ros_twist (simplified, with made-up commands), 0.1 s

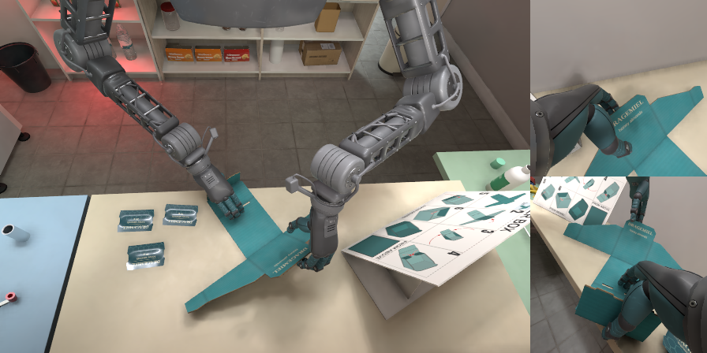R 297 -64 15, -3 25 -97, 87 48 10, 86, tips 15 -4 124, 21 97 125, 4 97 125, -12 97 121. L 484 85 133, -13 -33 -94, -94 -25 22, 60, tips 15 -9 124, 21 -84 125, 4 -84 125, -12 -85 121. Camera 660 -44 745, -51 10 -86, 9 99 7

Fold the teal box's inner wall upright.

right_twist: {linear: {x: 0.000, y: 0.000, z: 0.000}, angular: {x: 0.00, y: 0.00, z: 0.00}}
right_gripper: {position: 0.070}
right_thumb: {thumb_x: 0.000, thumb_y: 0.000, thumb_z: 0.000}
right_index: {index_x: 0.000, index_y: 0.000, index_z: 0.000}
right_middle: {middle_x: 0.000, middle_y: 0.000, middle_z: 0.000}
right_ring: {ring_x: 0.000, ring_y: 0.000, ring_z: 0.000}
left_twist: {linear: {x: -0.081, y: -0.049, z: 0.037}, angular: {x: -0.05, y: -0.22, z: 0.09}}
left_gripper: {position: 0.060}
left_thumb: {thumb_x: 0.000, thumb_y: 0.000, thumb_z: 0.000}
left_index: {index_x: 0.000, index_y: 0.000, index_z: 0.000}
left_middle: {middle_x: 0.000, middle_y: 0.000, middle_z: 0.000}
left_ring: {ring_x: 0.000, ring_y: 0.000, ring_z: 0.000}
